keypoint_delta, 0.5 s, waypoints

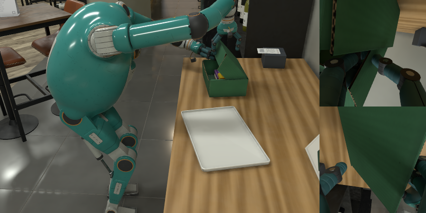R 299 543 1457, 8 98 20, -99 10 -5, 90, tips 0 -51 146, 12 57 146, -12 55 146. L 273 601 1523, 86 23 -46, 45 11 89, 0, tips 0 6 146, 12 -8 147, -12 -8 147. Base. Camera 1487, -2 50 86, 100 3 0

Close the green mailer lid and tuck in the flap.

R517509501394521496477475498t500524497i500479501m500480500 L498500500500502498499501498t500483492i500523487m500521488 B500500500
